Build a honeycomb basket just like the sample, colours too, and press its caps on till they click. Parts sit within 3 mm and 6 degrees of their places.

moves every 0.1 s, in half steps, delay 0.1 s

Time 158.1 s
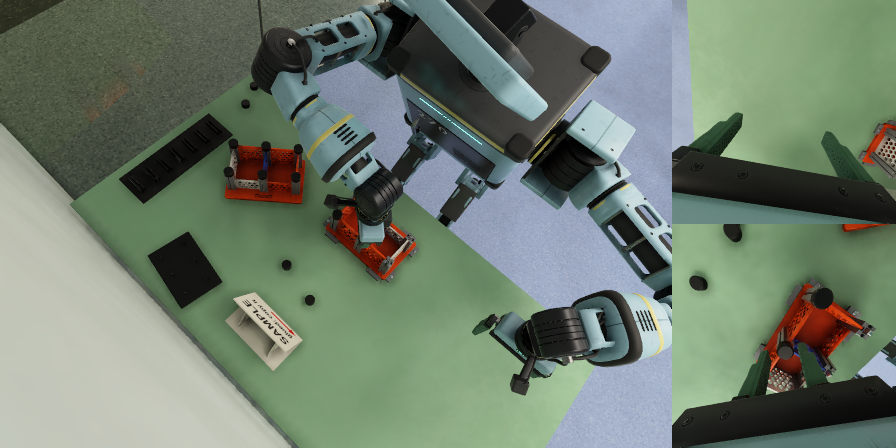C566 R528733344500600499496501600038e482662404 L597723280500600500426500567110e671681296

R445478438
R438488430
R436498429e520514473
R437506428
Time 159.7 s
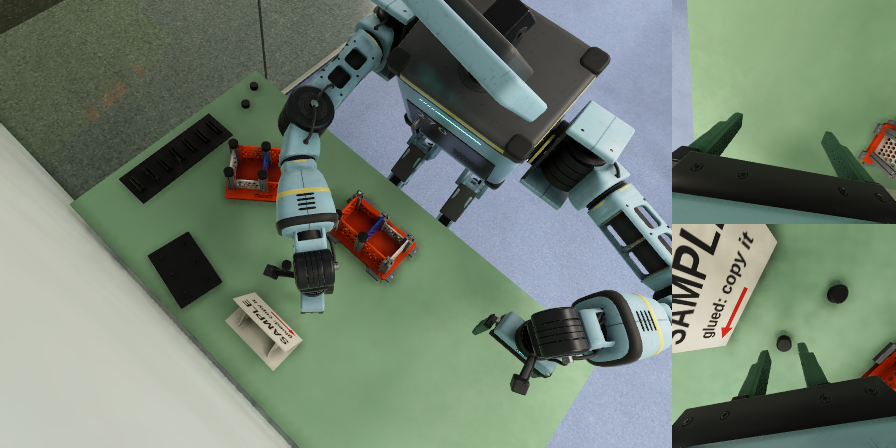C566 R500749312500600500497500600038e495682388 L597723280500600500426500567110e671682296

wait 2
R500516500
R500532500
R500538500
R500532500
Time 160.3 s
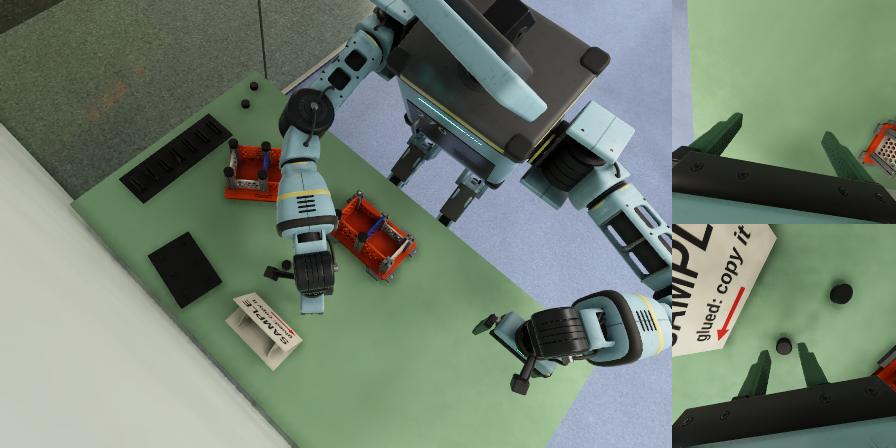C566 R500752312500600500497500600038e495685387 L597723280500600500426500567110e671682296

R502518501
R500504500
hold
R500500500
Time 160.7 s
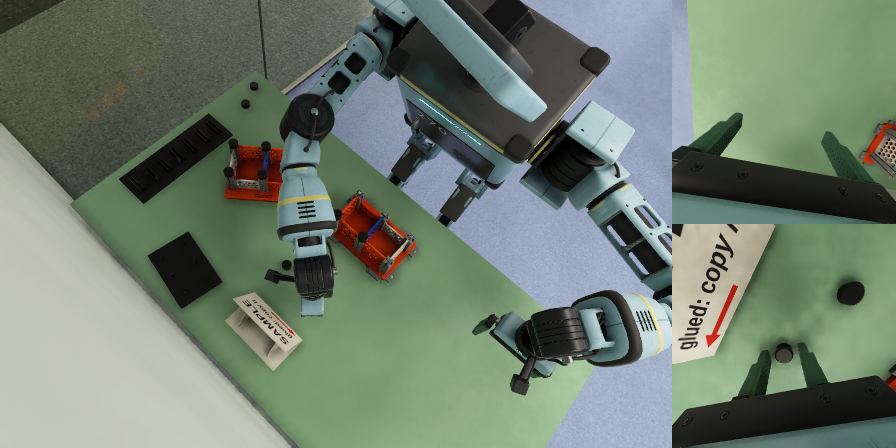C566 R500756312500600500497500600038e495687387 L597723280500600500426500567110e671682296

R500500500498500499462
hold
R500500500500500500500
R500500500
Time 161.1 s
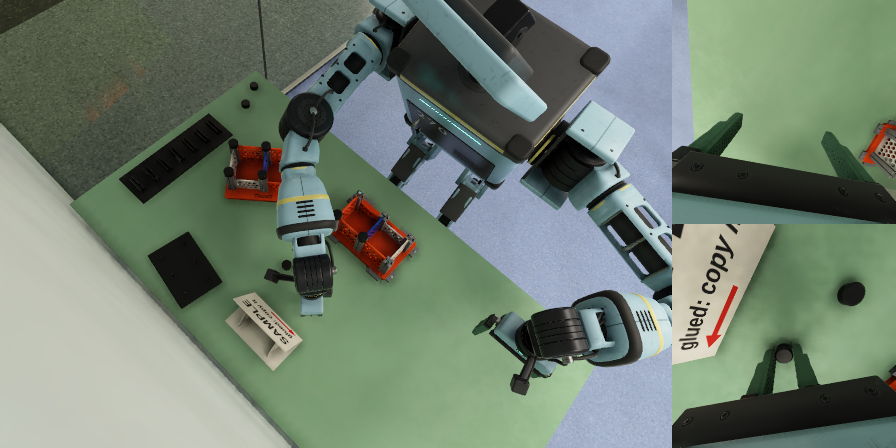C566 R500757312500600500497500600024e495687388 L597723280500600500426500567110e671682296

R500498500
R499482502
R502460501
R511434505
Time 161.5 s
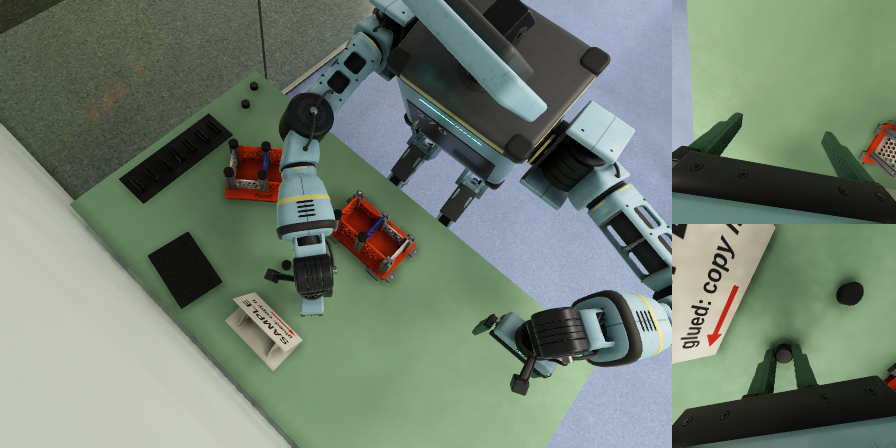C566 R500754312500600500497500600023e494684388 L597723280500600500426500567110e671682296

R527418510
R544420520e493438514
R562434526
R576454533
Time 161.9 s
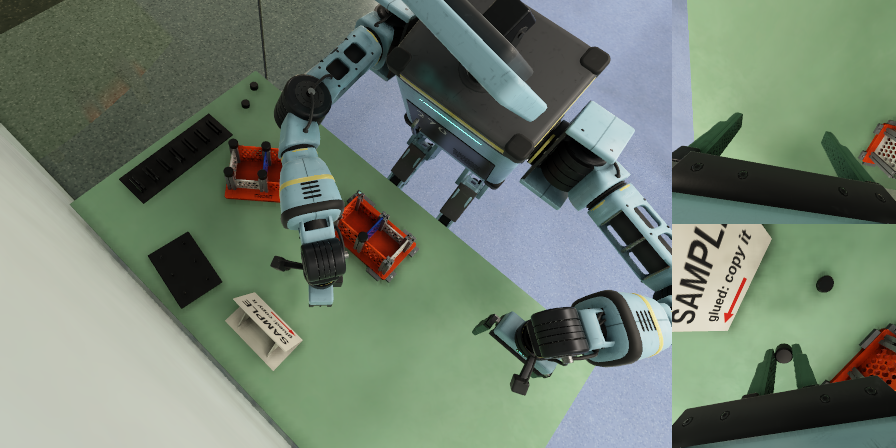C566 R505739314500600499497501600023e493675390 L597723280500600500426500567110e671681296

R587474538
R591488541
R593496540
R592500539
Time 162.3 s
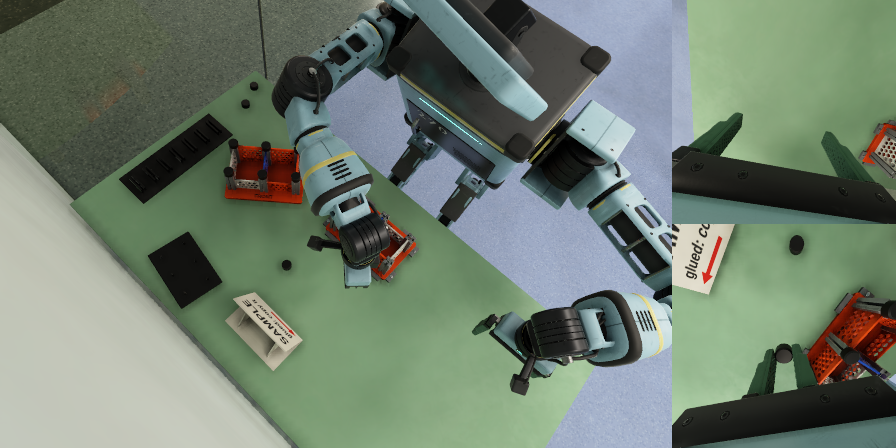C566 R524732323499600500497500600023e492667392 L597723280500600500426500567110e671681296

R586502537
R568502531
R546500521e512488496
R522502510e511492495
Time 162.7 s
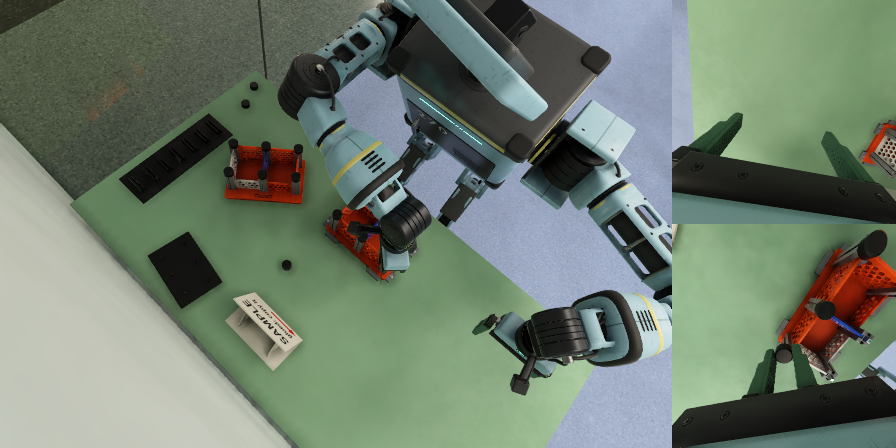C566 R542733330499600500497500600023e496665391 L597723280500600500426500567110e671681296

hold
R500502500
hold
hold
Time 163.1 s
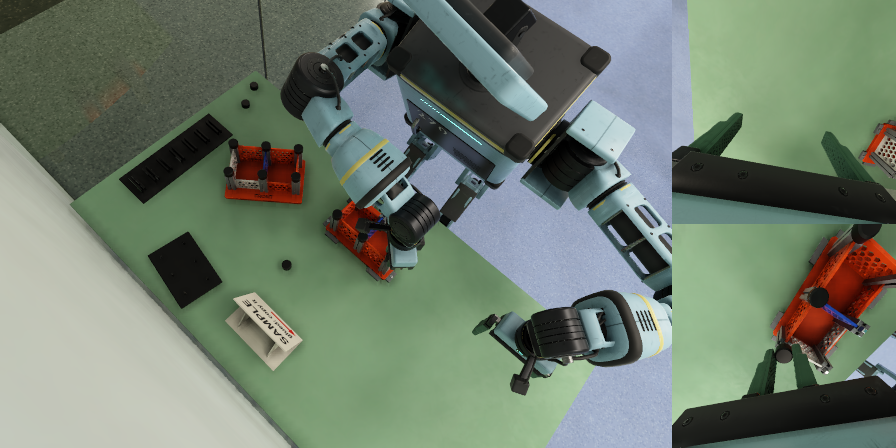C566 R545733332500600500497500600023e497663390 L597723280500600500426500567110e671681296

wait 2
R498506499
R498510499498500499500
R501514498
R500514500
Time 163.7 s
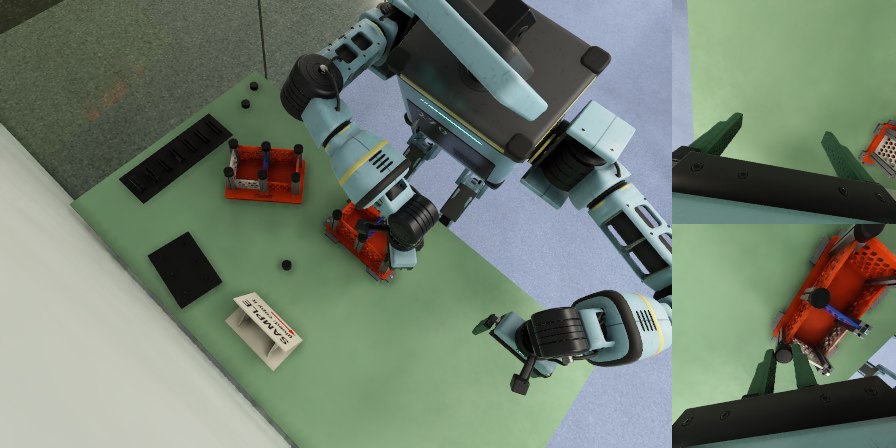C566 R545734332500600499497501600023e497664390 L597723280500600500426500567110e671681296

R500514500
R500512500
R500514500
R500516500
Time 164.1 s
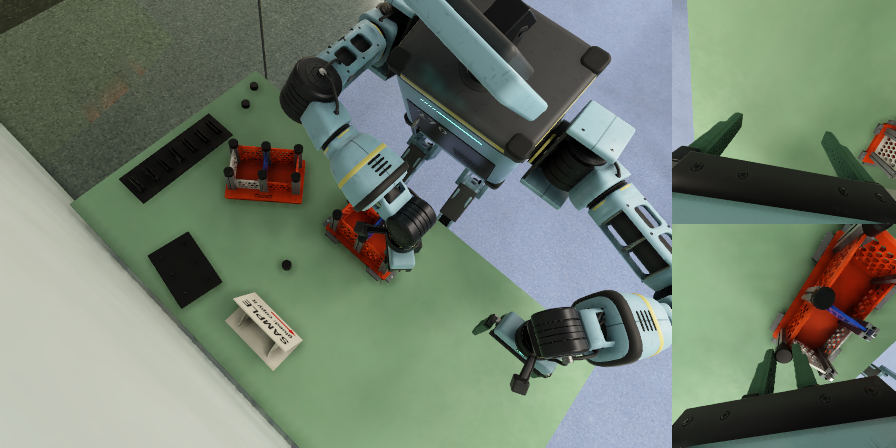C566 R545737332500600499497501600023e496666390 L597723280500600500426500567110e671681296

R500516500
hold
hold
R500506500
R500498500
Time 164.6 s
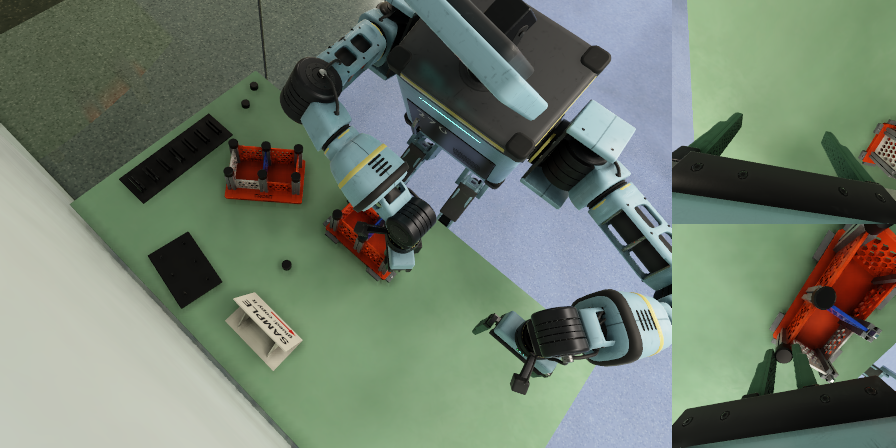C566 R545737332500600499497501600023e496666390 L597723280500600500426500567110e671681296

R500496500
hold
hold
R500496500500498500515
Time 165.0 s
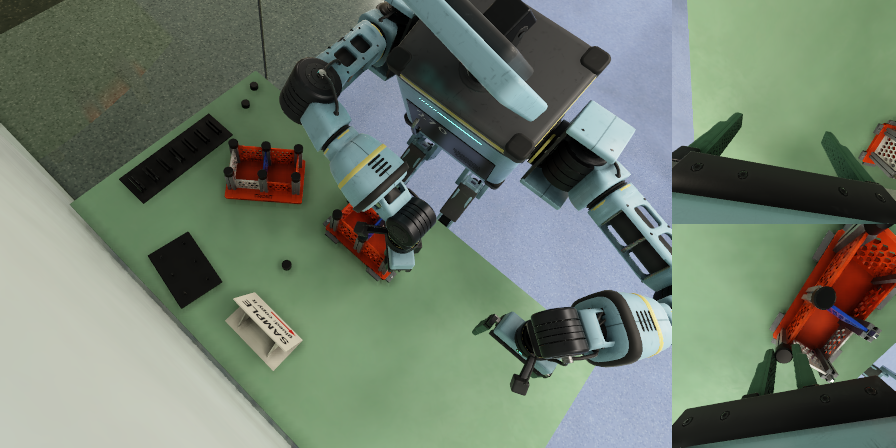C566 R545737332500600499497501600023e496666390 L597723280500600500426500567110e671681296

hold
hold
hold
R497492501
R490478501
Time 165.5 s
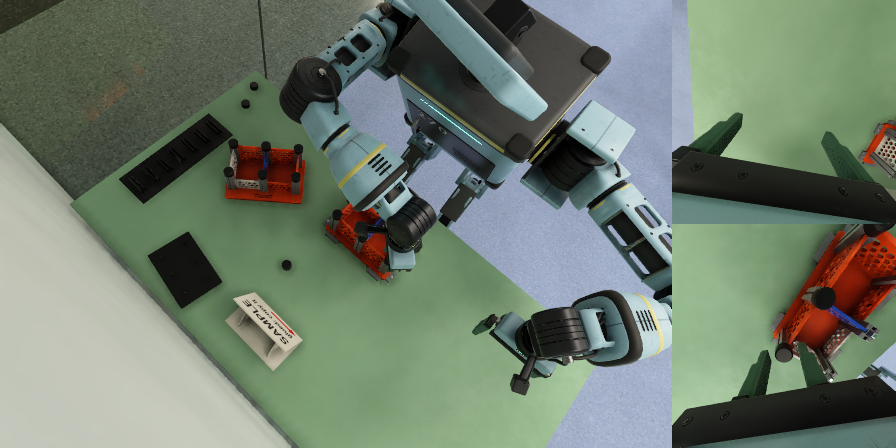C566 R545737332500600499496501600038e496666390 L597723280500600500426500567110e671681296

R468468501
R437470501
R412480502
R402490503
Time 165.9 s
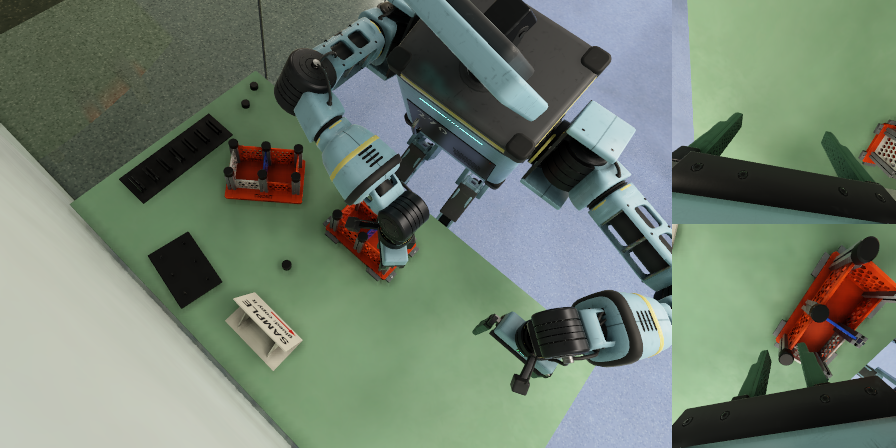C566 R537731332500600499496501600038e492664394 L597723280500600500426500567110e671681296

R401496504e460504536
R401498504502500501500e465502535
R402502503e468506534
R402510503
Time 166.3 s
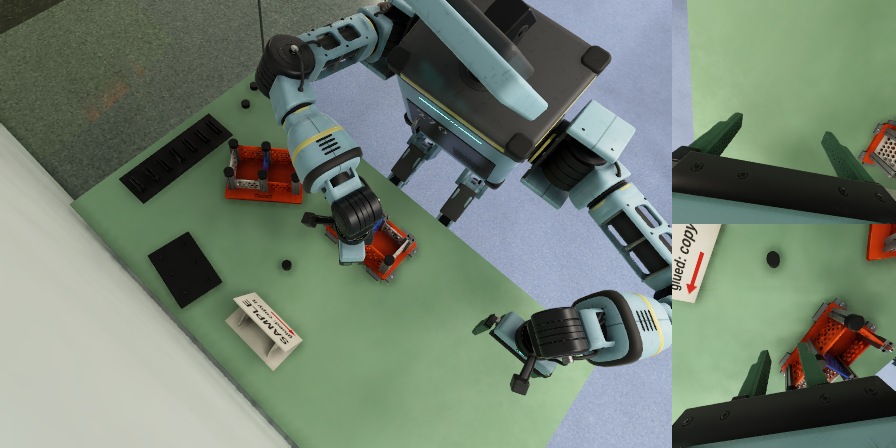C566 R513729333500600499496501600038e481665404 L597723280500600500426500567110e671681296

R405522502
R410534503
R424552503
R441568502
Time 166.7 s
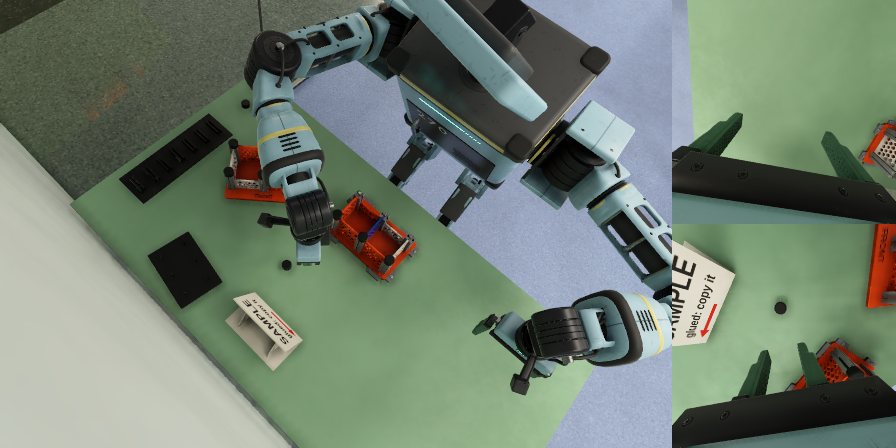C566 R493735333500600500496501600038e476671408 L597723280500600500426500567110e671681296

R463568502502500501500
R483550501
R496530499
R500514500
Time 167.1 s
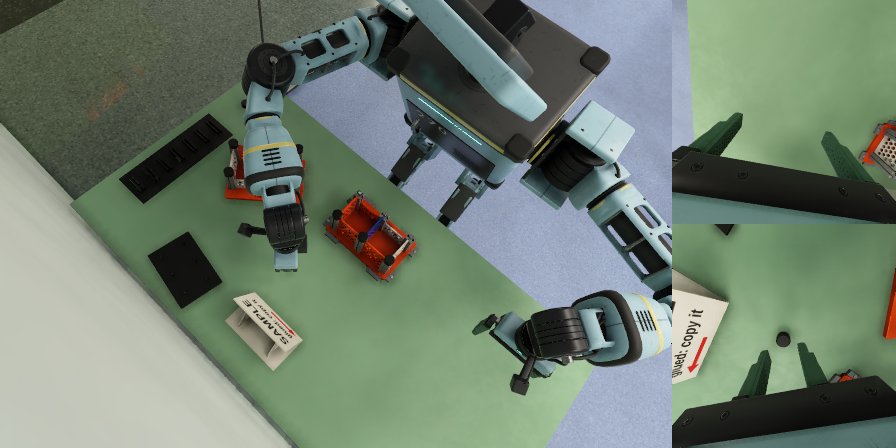C566 R485748333500600500496500600038e475678408 L597723280500600500426500567110e671682296

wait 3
R500500500
hold
hold
R500516500
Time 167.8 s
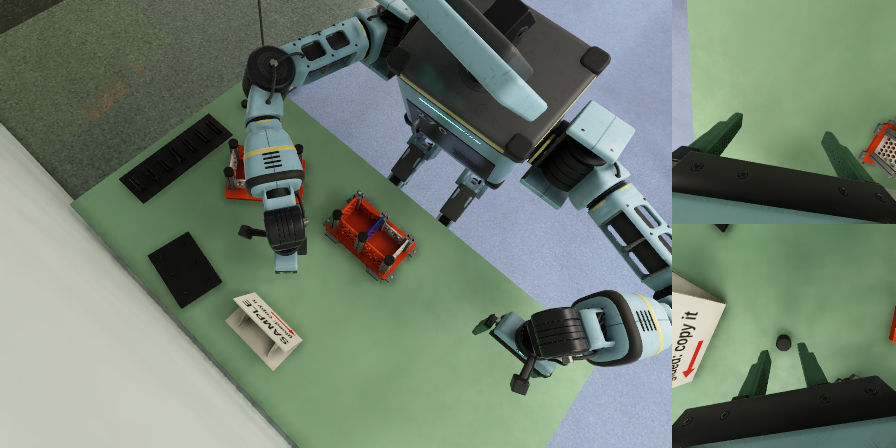C566 R486749333500600500496500600038e475678408 L597723280500600500426500567110e671682296

R497532501
R497536501
R498530499e502512497
R501520498e503502499
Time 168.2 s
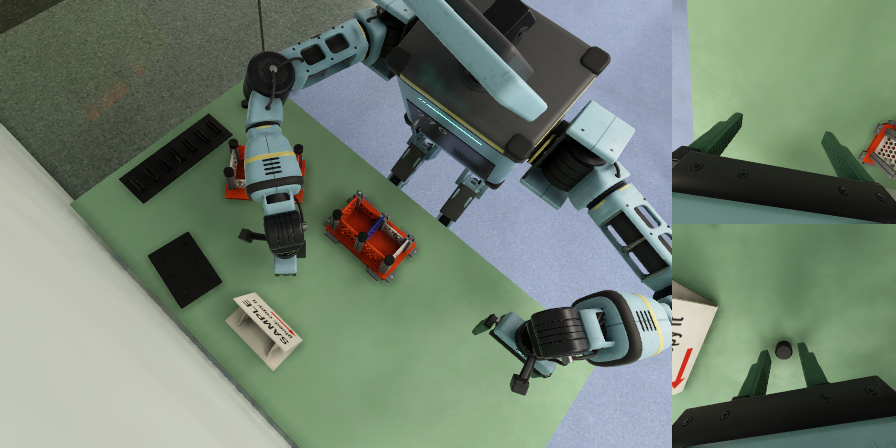C566 R485755333500600500496500600038e475681407 L597723280500600500426500567110e671682296

hold
R500500500
hold
R500498500498500499462
hold
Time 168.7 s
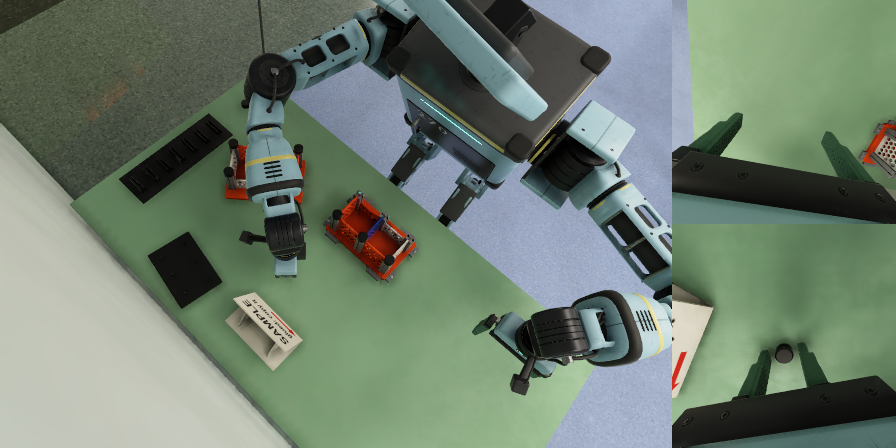C566 R485757333500600500496500600038e475682407 L597723280500600500426500567110e671681296

R500500500
hold
R500498500
R500480500
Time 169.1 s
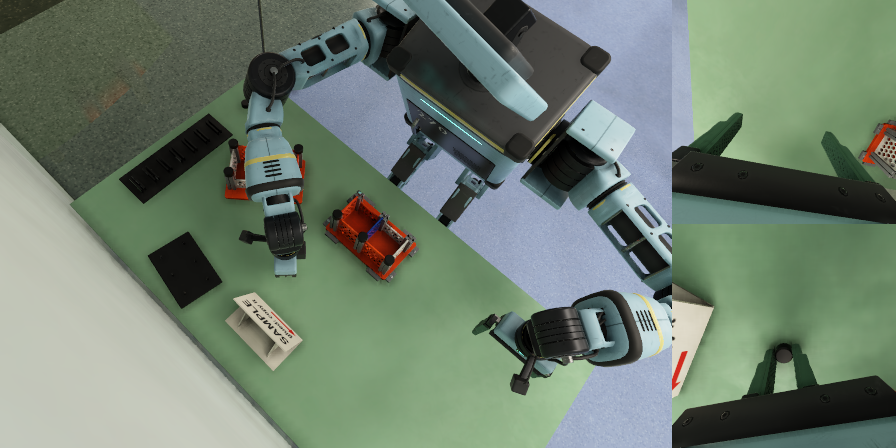C566 R485757333500600500496500600023e475681407 L597723280500600500426500567110e671681296

R503456502
R514430507
R529414514
R550416523502502501500
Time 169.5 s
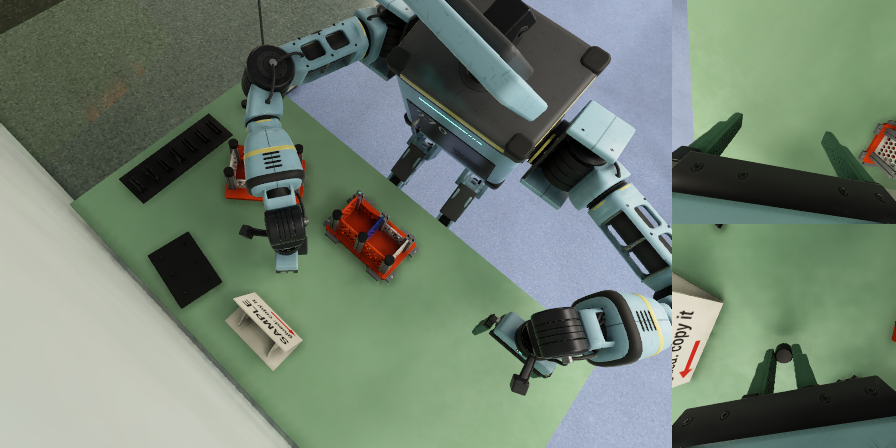C566 R487748334500600499496501600023e474677409 L597723280500600500426500567110e671681296

R567432532
R583452538e503458514
R591468543501500498500e506462509
R595484545e508472503
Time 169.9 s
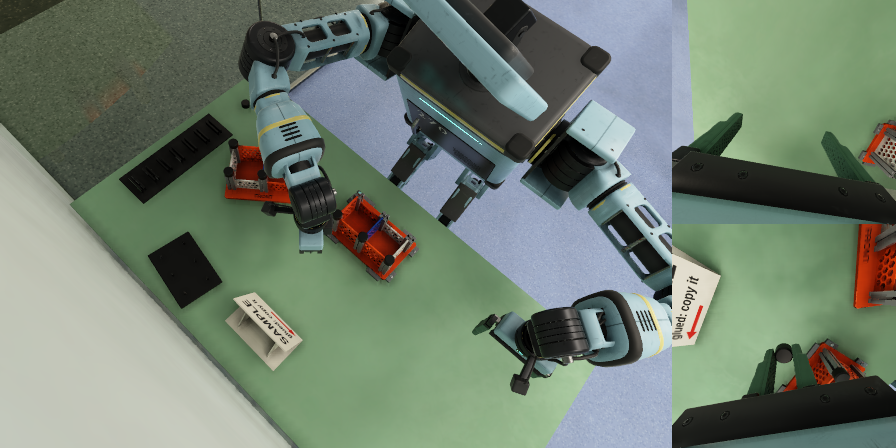C566 R501732341499600499497501600023e475666412 L597723280500600500426500567110e671681296

R596494544e509480497
R596498544e514480490
R597500545e521478483
R597504545498500499500
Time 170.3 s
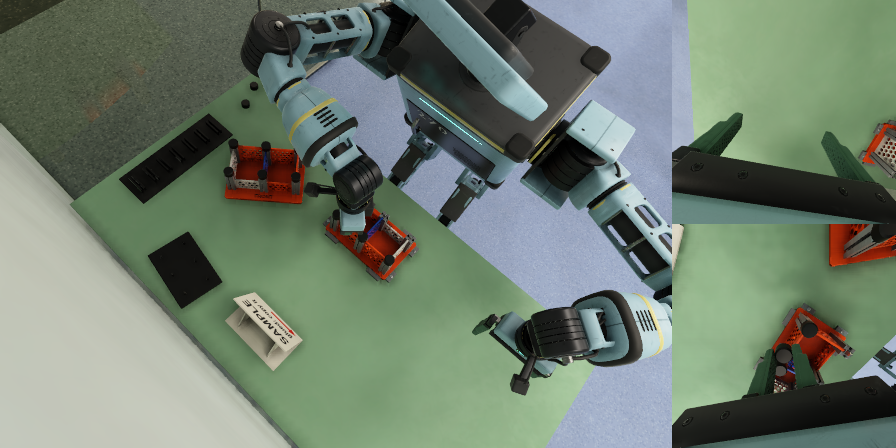C566 R522730350500600500497500600023e477660411 L597723280500600500426500567110e671681296

R592508542
R570508532
R546510521
R522508510
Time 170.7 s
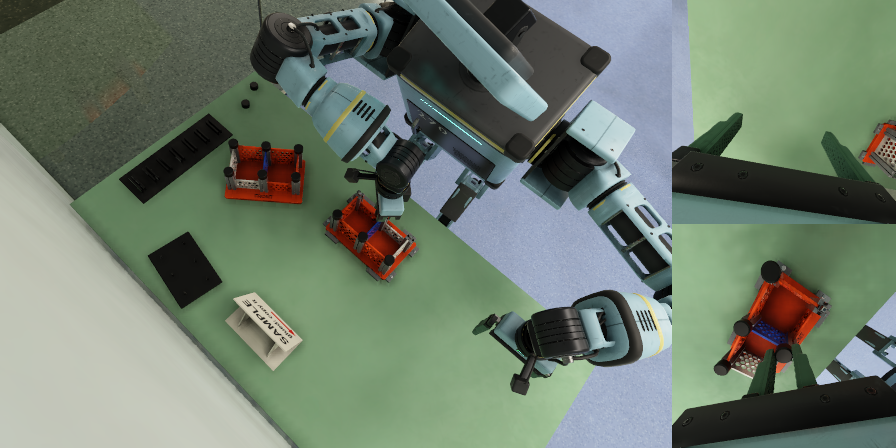C566 R542732360500600499497501600023e483657405 L597723280500600500426500567110e671681296

R507506504
hold
hold
hold
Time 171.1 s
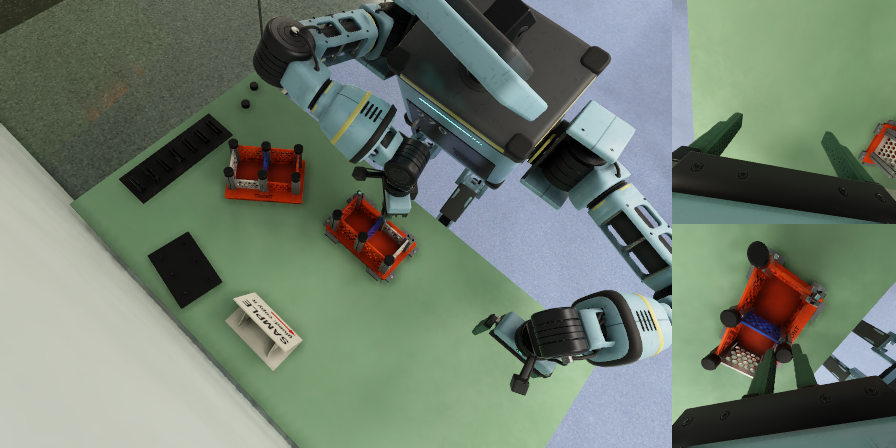C566 R544733361500600499497501600023e484658405 L597723280500600500426500567110e671681296

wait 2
R499506497501500498500
R499512497
R500516500
R500514500
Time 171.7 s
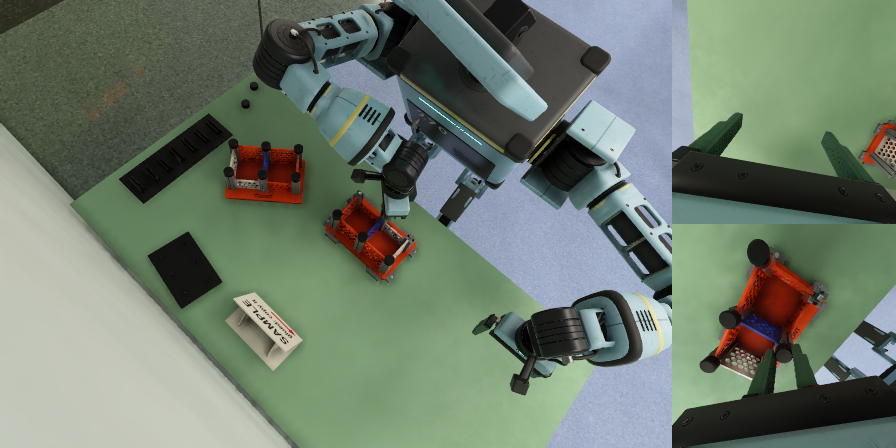C566 R543735360501600499497501600023e483659404 L597723280500600500426500567110e671681296

R500512500
R500514500
R500516500
R500516500
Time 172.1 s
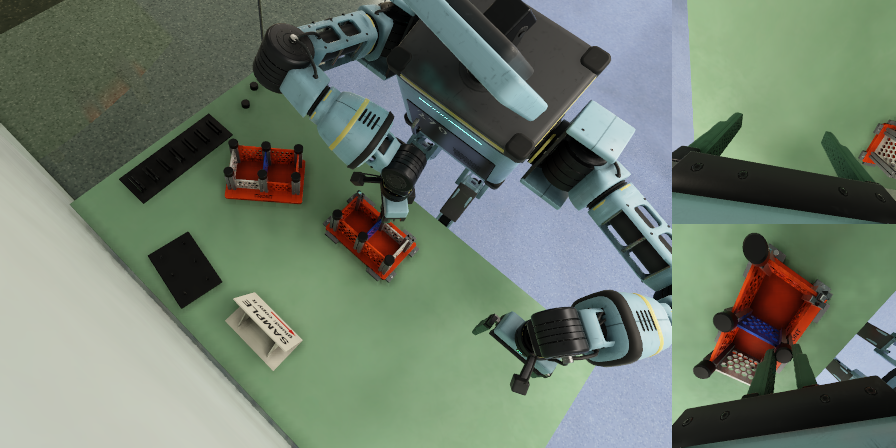C566 R544737360501600499497501600023e483661403 L597723280500600500426500567110e671681296

R500516500
hold
hold
R500506500e504496498
R500498500
